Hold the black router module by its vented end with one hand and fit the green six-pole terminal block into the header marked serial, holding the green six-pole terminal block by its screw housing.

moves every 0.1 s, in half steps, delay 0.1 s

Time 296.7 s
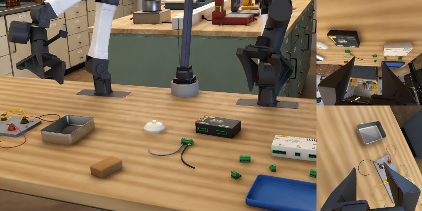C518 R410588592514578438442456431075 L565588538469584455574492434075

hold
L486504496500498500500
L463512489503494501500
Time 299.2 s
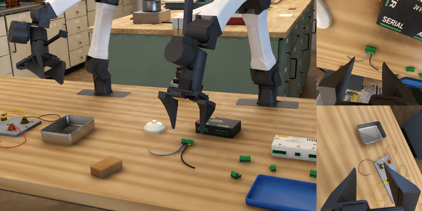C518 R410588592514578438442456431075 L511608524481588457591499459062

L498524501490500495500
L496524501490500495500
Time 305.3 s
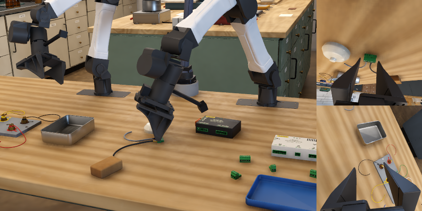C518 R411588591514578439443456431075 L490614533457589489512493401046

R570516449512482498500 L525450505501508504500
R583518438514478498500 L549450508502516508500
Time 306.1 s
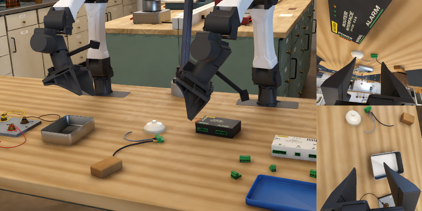C518 R443595567531586460466472411075 L517601537444582510480498402069

R601524428516474497500 L610488524507540517500
R601520427516474499500 L596492520507536517500
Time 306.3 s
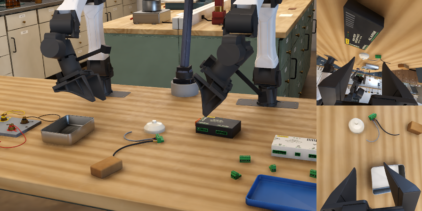C518 R452597561535588468473476407075 L529600539442579520467500406075

R602516430518474498500 L568502516507530515500
R599516435518474498500 L541510510505522511500
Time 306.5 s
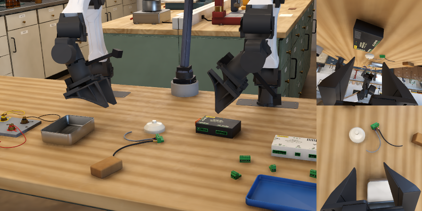C518 R462599553538589475481481404075 L537599541441575529456500410075

R601518433518472498500 L520510504
R598522432518474497500
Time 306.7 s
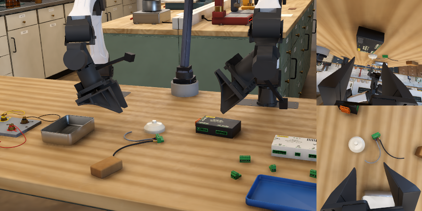C518 R471600547541590484490487401075 L541600542441573534450500413075

R593524435516474497500 L501500497501502502500
R580526448516476499500 L498500501
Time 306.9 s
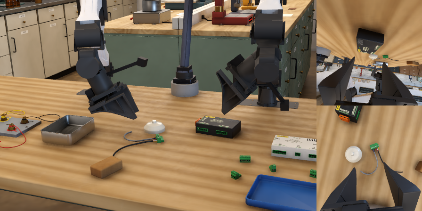C518 R480602540543590492498492400075 L541601542441573534450500413075

R558528465515480500500 L498500501
R534528481512486498500
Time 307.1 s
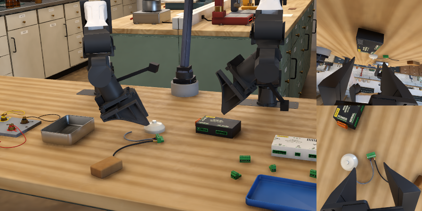C518 R487604535543590499506496400075 L541601542441573535449500414075

R515520493
R506510498502496499500
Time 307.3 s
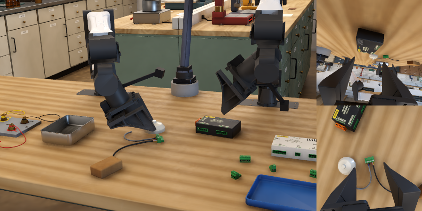C518 R490607533544590504510499400075 L541601542441573535449500414075

hold
hold
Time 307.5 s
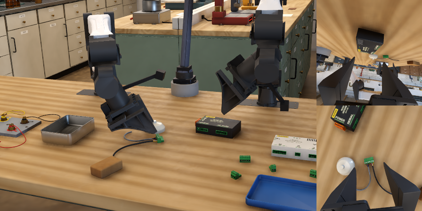C518 R490607533544590504511499401075 L541601542441573535449500414075

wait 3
R505512503504496499486 L505518503499502496500
R509520503504494499471 L510536505496506493500
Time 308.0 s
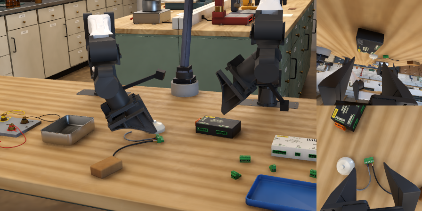C518 R490607533544590504511499401075 L541601542441573535449500414075

R511526501504494499500 L513548508495506491500
R513526502504494499500 L511544509495506491500
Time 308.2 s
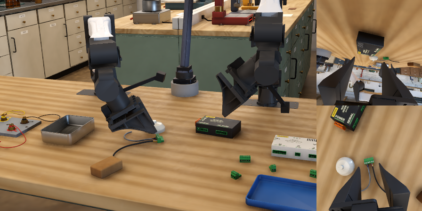C518 R491609533544590506512501401046 L542604542443574535448500414075

R509520501 L506530506498506492500
L503514501
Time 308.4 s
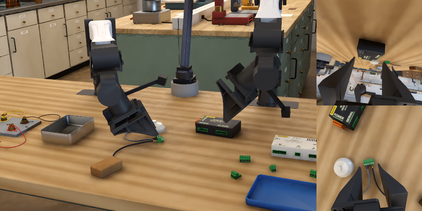C518 R492611533544590508514502401046 L543608543446576535447500415075

hold
hold
